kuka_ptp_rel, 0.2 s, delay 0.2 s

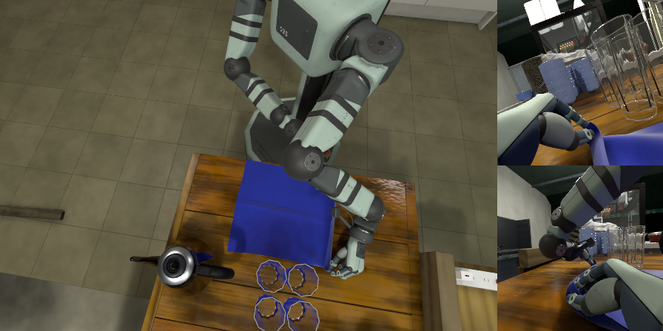R joints 37 -11 81 83 -10 17 -87, 224 362 753, -36 80 -48, 76 55 35, 4, tips 13 32 104, 17 49 107, 3 47 106, -12 51 104. L joints 83 12 -57 108 -39 89 54, 399 553 748, 69 2 -73, -48 -75 -47, 0, tips 13 -30 105, 14 -45 105, 5 -37 56, -8 -34 50. Torso joints 620. Camera 572 418 1548, -20 -30 -93, -81 59 -2

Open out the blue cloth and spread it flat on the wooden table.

R: PTP_REL {A1 -0.19, A2 0.69, A3 -0.56, A4 2.05, A5 -0.72, A6 1.34, A7 -0.51}
R: GRIP(34.7)
R: SET_middle({middle_x 0.3, middle_y 0.9, middle_z 0.1})
L: PTP_REL {A1 0.37, A2 0.81, A3 0.16, A4 0.73, A5 0.00, A6 -0.25, A7 -0.06}
L: GRIP(15.2)
L: SET_thumb({thumb_x 0.0, thumb_y -1.4, thumb_z 0.4})
L: SET_index({index_x 0.6, index_y 1.0, index_z 0.1})
L: SET_ring({ring_x 0.0, ring_y -0.2, ring_z 1.0})
